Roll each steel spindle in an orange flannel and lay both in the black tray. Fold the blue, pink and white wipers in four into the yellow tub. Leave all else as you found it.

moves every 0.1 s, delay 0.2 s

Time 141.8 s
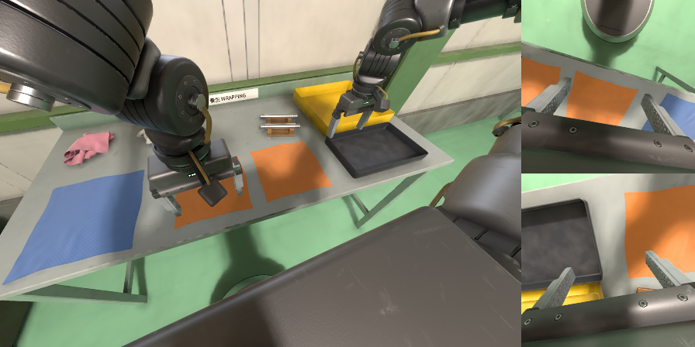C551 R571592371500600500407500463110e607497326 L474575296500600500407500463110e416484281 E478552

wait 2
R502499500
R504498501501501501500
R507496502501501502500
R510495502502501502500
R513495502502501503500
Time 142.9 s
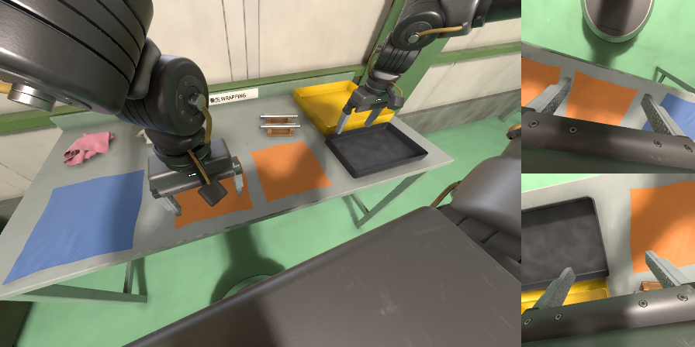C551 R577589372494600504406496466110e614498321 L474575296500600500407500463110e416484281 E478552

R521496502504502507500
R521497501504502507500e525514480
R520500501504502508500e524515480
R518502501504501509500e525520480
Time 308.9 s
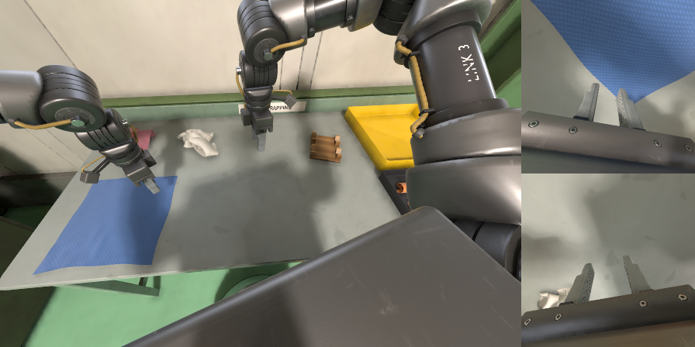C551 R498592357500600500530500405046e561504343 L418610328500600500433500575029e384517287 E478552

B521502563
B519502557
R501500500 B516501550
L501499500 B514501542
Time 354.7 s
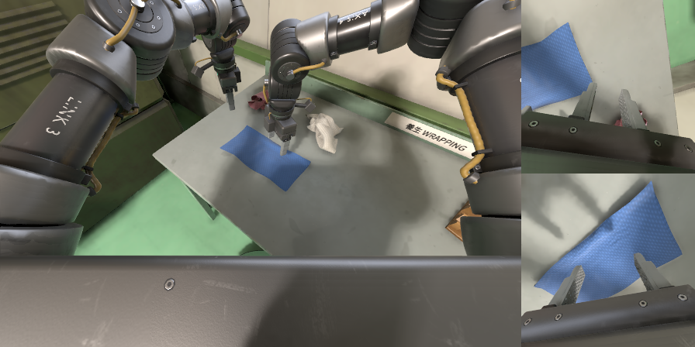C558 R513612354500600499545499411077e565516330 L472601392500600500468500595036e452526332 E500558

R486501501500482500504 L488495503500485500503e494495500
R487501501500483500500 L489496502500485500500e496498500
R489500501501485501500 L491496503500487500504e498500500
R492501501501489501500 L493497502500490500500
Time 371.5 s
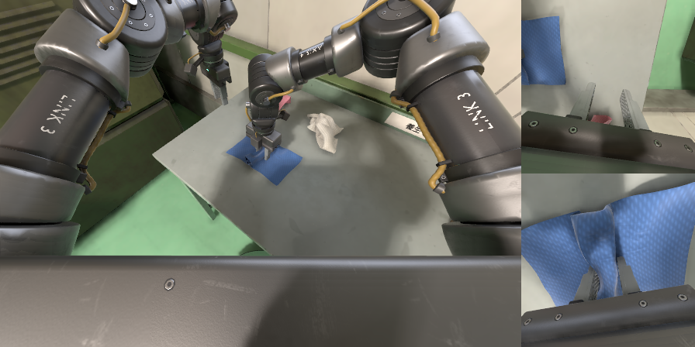C558 R502626353500600500577500436029e551524332 L464598395500600500436500577040e449524332 E500558

R500503500500500500495
hold
R500502499
hold
R500503500499500500495
hold
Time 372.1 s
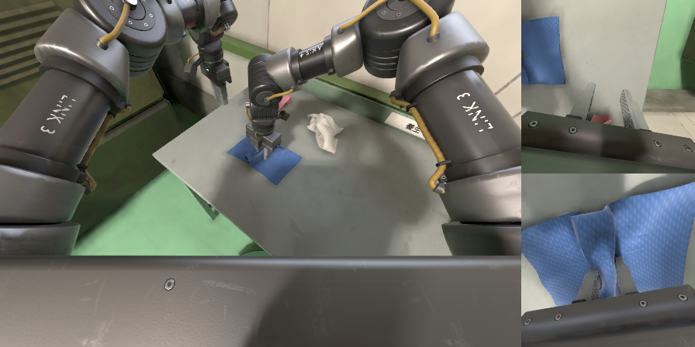C558 R502626353500600501577500436024e551524332 L464598395500600500436500577040e449524332 E500558

hold
hold
R501503499500500500494
hold
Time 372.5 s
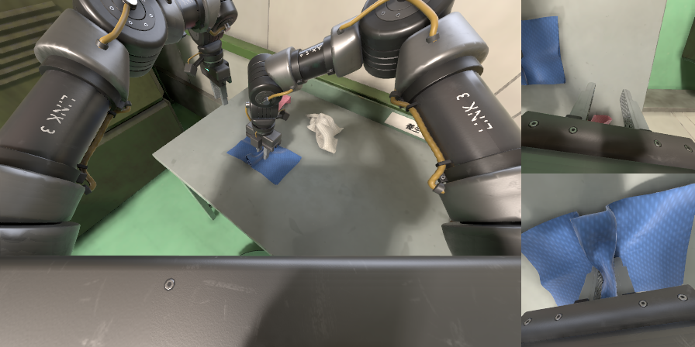C558 R502626353500600500577500436019e551524332 L464598395500600500436500577040e449524332 E500558

hold
hold
R501502499500500500495
hold
R500503500
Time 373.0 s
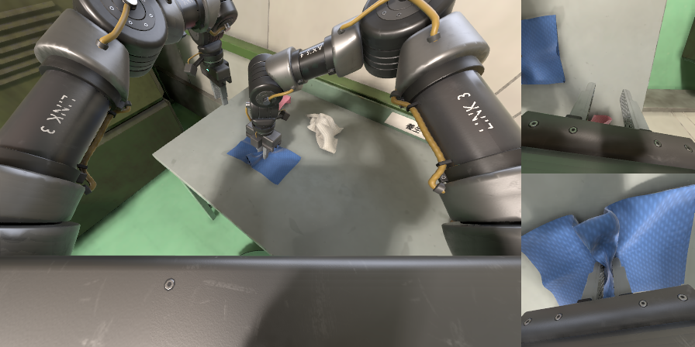C558 R502626353500600500577500436014e551524332 L464598395500600500436500577040e449524332 E500558

hold
R501503500499500500495
hold
hold
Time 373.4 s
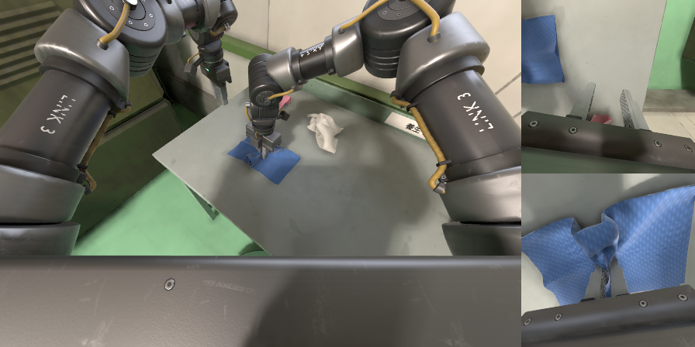C558 R502626353500600500577500436004e551524332 L464598395500600500436500577040e449524333 E500558

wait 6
R500503499
hold
hold
R500498500
R500493500
R500486500
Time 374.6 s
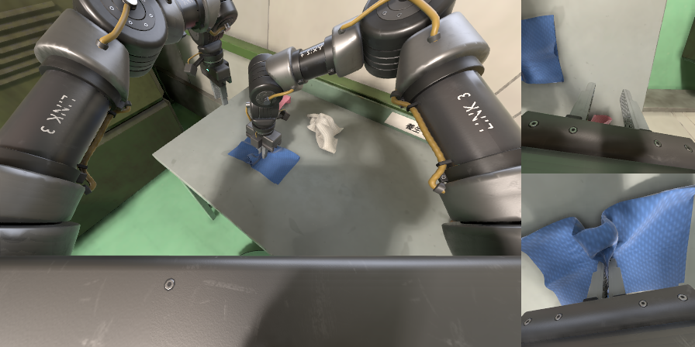C558 R502626353500600500577500436004e552524332 L464598395500600500436500577040e449524332 E500558

R501481499
R501479499
R500479499
R499479500
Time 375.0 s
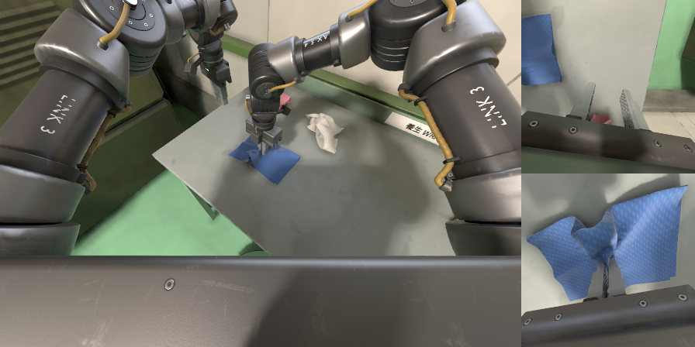C558 R502620353500600500577500436004e553521331 L464598395500600500436500577040e449524332 E500558

R500479500
R500479500
R501480499
R503480498
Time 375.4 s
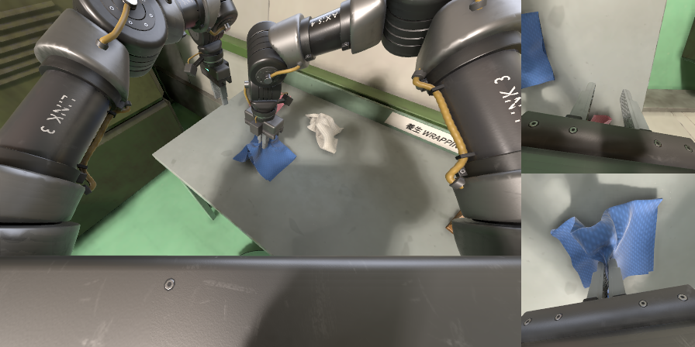C558 R502611353500600500577500436004e554515329 L464598395500600500436500577040e449524332 E500558

R505480497
R507481495e507482493
R508483493e508483493
R510483493e511486494
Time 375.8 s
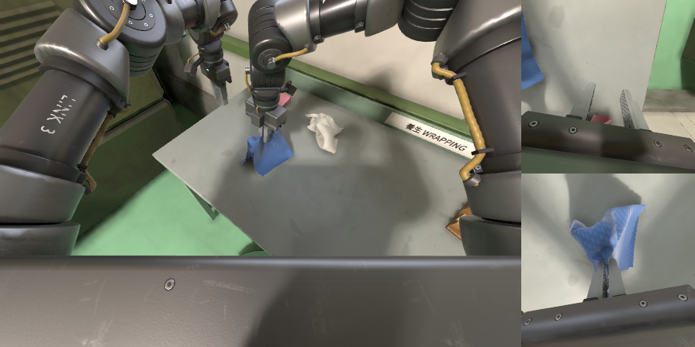C558 R504603352500600500577500436004e556509327 L464598395500600500436500577040e449524332 E500558

R510483493
R510485493
R509487494
R507490495
